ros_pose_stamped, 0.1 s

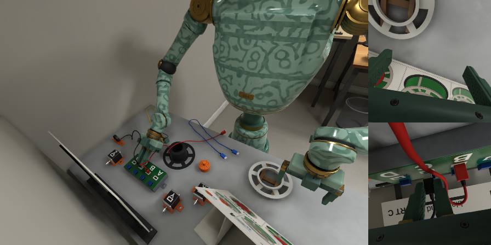R 528 -303 60, 83 -2 -56, 2 100 0, 15. L 351 271 150, 1 0 -100, 0 100 0, 110. Base. Camera 714 188 697, -53 -51 -68, -59 79 -13
right_pose: {position: {x: 0.5278, y: -0.3031, z: 0.0597}, orientation: {x: 0.009, y: 0.883, z: -0.006, w: 0.469}}
right_gripper: {position: 0.0148}
left_pose: {position: {x: 0.3511, y: 0.2713, z: 0.1498}, orientation: {x: 0.001, y: 1.000, z: 0.000, w: 0.003}}
left_gripper: {position: 0.1100}
base: {forward: 0.0000, left: 0.0000, turn_left: 0.000}

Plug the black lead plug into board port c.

right_pose: {position: {x: 0.5270, y: -0.3031, z: 0.0577}, orientation: {x: 0.009, y: 0.883, z: -0.006, w: 0.469}}
right_gripper: {position: 0.0000}
left_pose: {position: {x: 0.3510, y: 0.2712, z: 0.1499}, orientation: {x: 0.001, y: 1.000, z: 0.000, w: 0.003}}
base: {forward: 0.0002, left: 0.0002, turn_left: 0.000}
